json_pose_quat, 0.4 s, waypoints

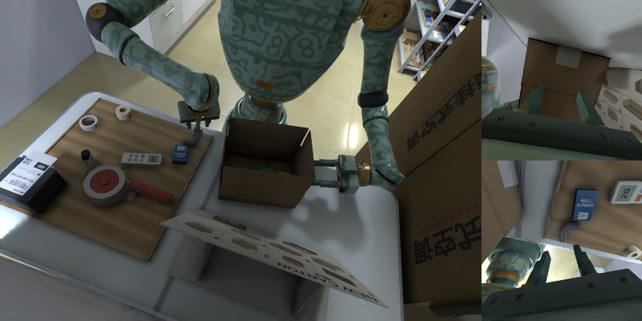R 344 -162 117, -29 -17 -94, 51 -86 -1, 45. L 373 229 92, 17 -96 -21, 99 17 -1, 60. Base. Camera 846 52 723, -57 -6 -82, -28 95 12
{"right": {"position": [0.344, -0.162, 0.117], "rotation": [0.042, 0.949, 0.264, -0.165], "gripper": 0.045}, "left": {"position": [0.373, 0.229, 0.092], "rotation": [0.480, 0.498, 0.596, -0.408], "gripper": 0.060}, "base": [0.000, 0.000, 0.000]}

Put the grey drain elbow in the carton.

{"right": {"position": [0.321, -0.181, 0.090], "rotation": [0.031, 0.971, 0.167, -0.171], "gripper": 0.042}}
